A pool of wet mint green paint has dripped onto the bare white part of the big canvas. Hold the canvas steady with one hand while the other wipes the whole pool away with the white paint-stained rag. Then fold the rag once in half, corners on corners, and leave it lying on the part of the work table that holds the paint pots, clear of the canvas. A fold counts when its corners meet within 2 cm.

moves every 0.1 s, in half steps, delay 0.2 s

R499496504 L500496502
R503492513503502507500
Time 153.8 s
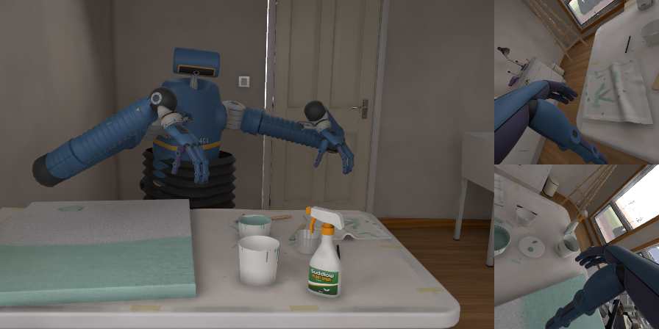C512 R458585589500600500572500431116t515473639i523611642m506611642r489611637e337592632 L583600696500600500428500569116t515527639i523389642m506389642r490388637e607592821

R508488528506506520500
R514484542510508529500
R513482546512508531500e578494467 L501498504
R513482546514506532500e568478469
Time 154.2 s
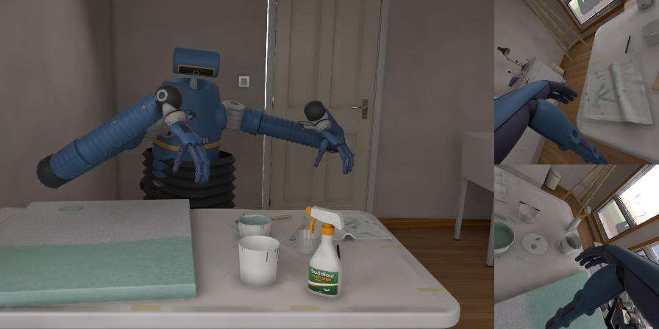C512 R458584591494600503571506430116t515473639i523611642m506611642r489612637e342592630 L583599696500600500428500569116t515527639i523389642m506389642r490388637e607592821

R511482545514506532500e557468473 L499496504
R510484541513504527500e548456477
R509486535510504522500e526446483
R508488530508502520500e509432488
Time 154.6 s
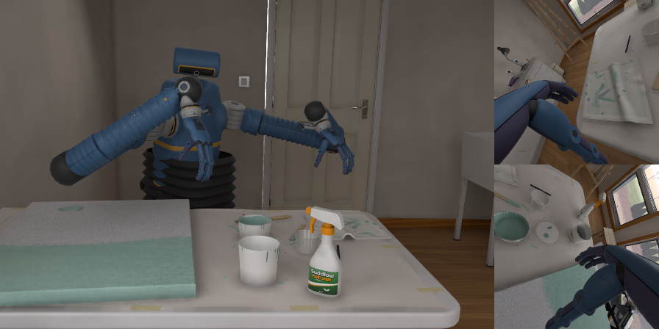C512 R460581602470594514562531428116t515473639i523611642m506611642r489612637e355588624 L583600696500600500428500569116t515527639i523389642m506389642r490388637e607592821

R506488528510502519500e504422491
R506488528511502517500e506420493
R506490530511502517500e511426494
R508490530510502519500e515424495
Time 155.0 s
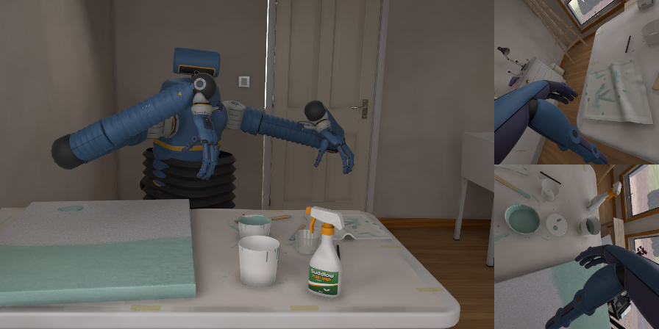C512 R461579608457588521555545430116t515473639i523611642m506611642r489612637e358574621 L583599696500600500428500569116t515527639i523389642m506389642r490388637e607592821

R508488532512502519500e517420497
R507488534512502519500e521422498
R509490537516502520500e526420501 Le499504496
R510490539518502522500e532418503
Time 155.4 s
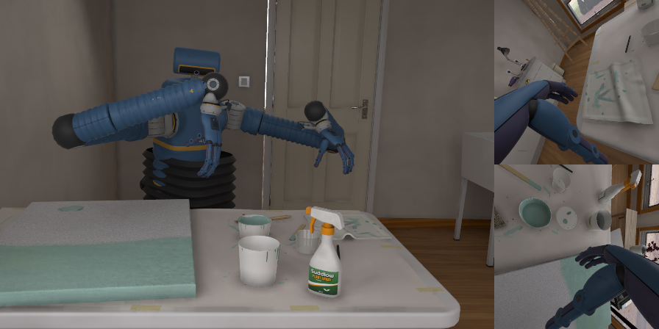C512 R462577614447580528548556433116t515473639i523611642m506611642r489612637e360557620 L583600696500600500428500569116t515527639i523389642m506389642r490388637e607592821

R506488528513502517500e524440503
R501492515e516472501
Re504500499
hold
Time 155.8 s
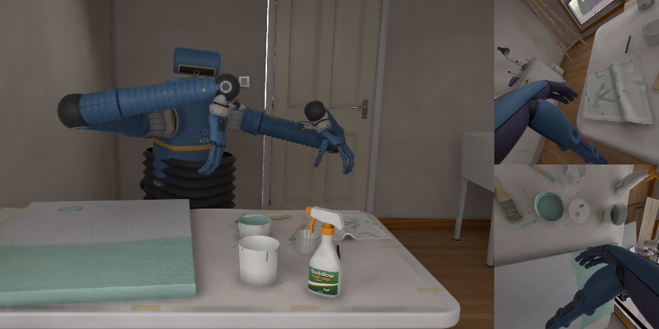C512 R463575621436567537538570439116t515473639i523611642m506611642r489612637e365541621 L583600696500600500428500569116t515527639i523389642m506389642r490388637e607592821

L500496502
hold
hold
R501494504
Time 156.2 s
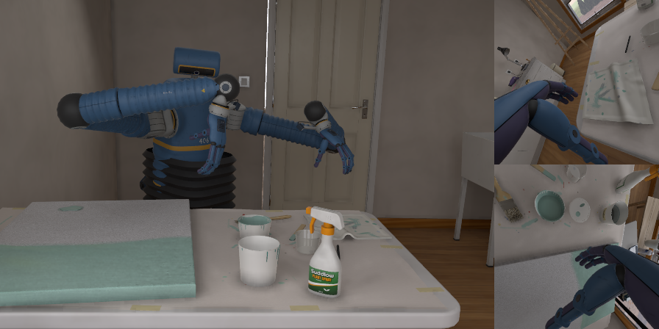C512 R462575621436567537538570439116t515473639i523611642m506611642r489612637e365541621 L583599696500600500428500569116t515527639i523389642m506389642r490388637e607592820

R501492506
hold
hold
hold
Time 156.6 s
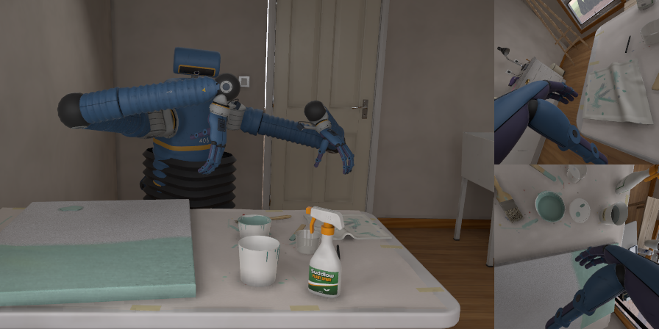C512 R463574621436568537538570439116t515473639i523611642m506611642r489612637e365541621 L583599696500600500428500569116t515527639i523389642m506389642r490388637e607592820

R536512524495500493500t500502501i500497500m500497500r500497500e522472501 L511504498500512500500t500498501i500503500m500503500r500503500
R572528544488502487500t500506502i500494500m500494500r500494500e540446502 L522512494500524500500t500495502i500506500m500506500r500506500
R590532556487504485500t500509502i500491500m500491500r500491500e557452500 L528518494498530500500t500492502i500509500m500509500r500509500
R588534555487504483500t500510502i500490500m500490500r500490500 L528520494498530502500t500490502i500510500m500510500r500510500
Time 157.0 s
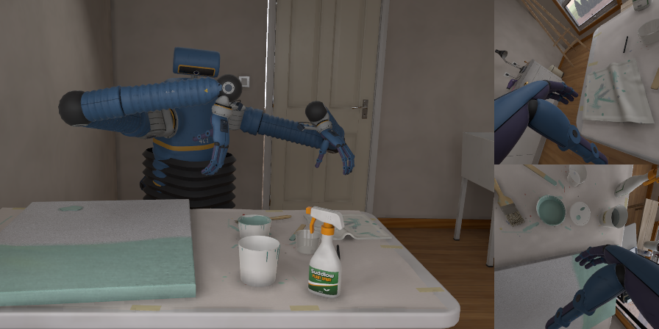C512 R467577624439570536540567438116t515474639i523609642m506609642r489610637e366539621 L584600695500600500432500573116t515526639i523391642m506391642r490390637e607592821

R587536553487504483500t500509502i500490500m500489500r500489500 L526518491500530502500t500490502i500511500m500511500r500511500
R585534551488504481500t500507502i500489500m500489500r500489500 L523514488498530500500t499492502i500511500m500511500r500511500
R585534553488504481500t500510500i500489500m500489500r500489500e569498494 L525516489498530500500t500490500i500511500m500511500r500511500
R585536553488504481500t500507499i500489500m500489500r500490500e572496497 L524516491500530500500t500493499i500510500m500511500r500510500
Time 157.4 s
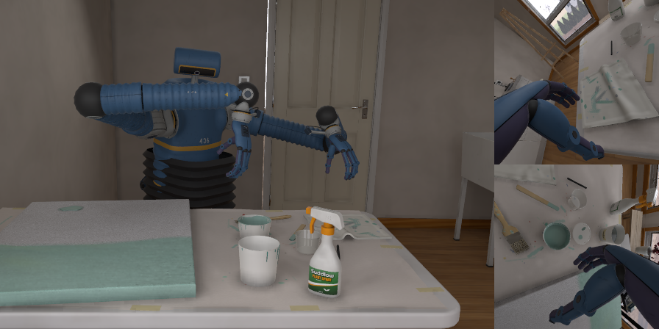C512 R487585634448580530545556431095t515486642i523596642m506596642r490597637e378533620 L590605693500600500450500586095t515514642i523404642m506404642r490403637e607595826

R586534555488502481500t500505499i500490500m500489500r500490500e576500498 L526516493500530500500t500495499i500510500m500511500r500510500
R586538555490502481500t500505500i500490500m500490500r500490500e580508498 L526518493498530500500t500496500i500510500m500510500r500510500
R587536553490502481500t500508499i500495500m500495500r500495500e578522496 L526516491498530500500t500493499i500505500m500505500r500505500
R585536551490502481500t500509499i500496500m500497500r500496500 L527516489500530500500t500491499i500504500m500503500r500504500
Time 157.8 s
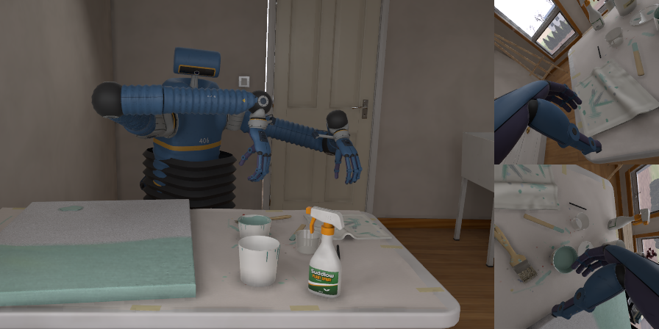C512 R506594645459588524550544426076t515491645i523582642m506582642r490583637e392532619 L595609691500600500470500595076t515509645i523418642m506418642r490417637e607596828

R585536553490502481500t500507501 L525514489500530500500t500493501
R583538552488502481500 L522518490498530500500
R585536553488500481500i500499500m500499500e587512512 L524516491498530500500t500495501m500501500
R585536553490500481500t500507501i500496499m500497499e587512514 L524516491500530500500t500496501i500503500m500502500e497510483
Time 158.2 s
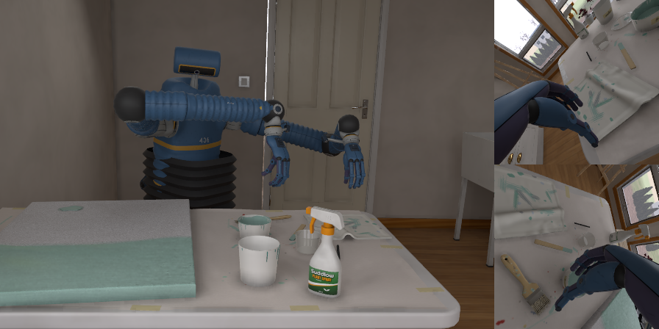C512 R525602655471594517554531422060t515502643i523577642m506578642r490578637e409535619 L601613688500600500492500600061t515498643i523423642m506422642r490422637e606597828

R585536553490500481500t500502500i501500500m500499500e587518516 L523516488500530502500t500500499i501500500m500501500e497504483
R585532553490500479500t500504501i500498500m500499500e586520520 L523512488498530500500t500500499i500501500e496504479
R581540552490500479500t500499500i500502501m500501501e585526522 L522518490500530500500t500499500i500498500m500499500e495510485
R583540550490498479500m500501500e587528524 L523518488500530500500e494512470
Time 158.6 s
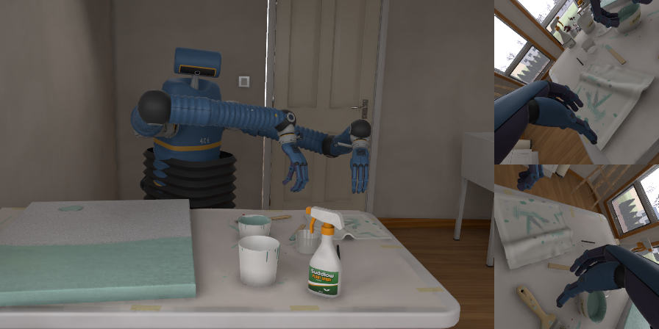C512 R544610665483598509557518420054t515507644i523575642m506576642r490578637e427537622 L606617686500600499514501599057t515495643i523424642m506424642r490422637e606599826

R583536550490498479500i500502500e584528528 L525512487500530500500i500499500
R578536549490498481500e582532530 L521514488500528500500
R547522530492500488500e551522519 L511508494500516500500
R514508511 L502502498500506498500
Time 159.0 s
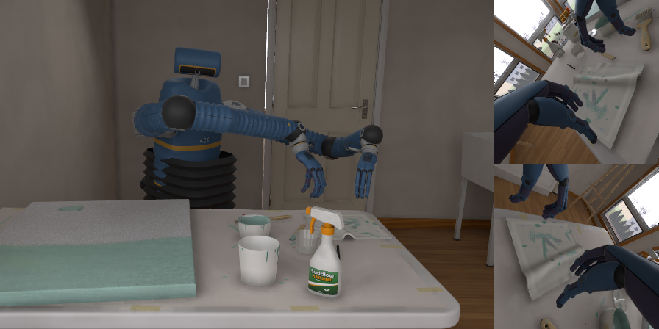C512 R563619675496600502560504420055t515506644i523577642m506577642r490578637e444541627 L612621683499600500535501594056t515494644i523423642m506423642r490422637e605600821

hold
hold
hold
hold
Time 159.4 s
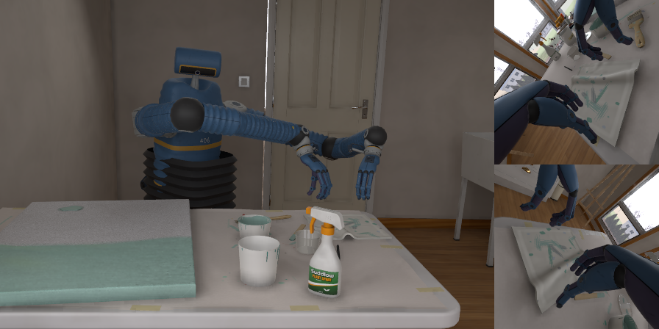C512 R567621678500600500559500420055t515506644i523577642m506577642r490578637e451543630 L613622683500600500540500592056t515494644i523423642m506423642r490422637e605600819

hold
R496496497
R495496495 L496492501
hold
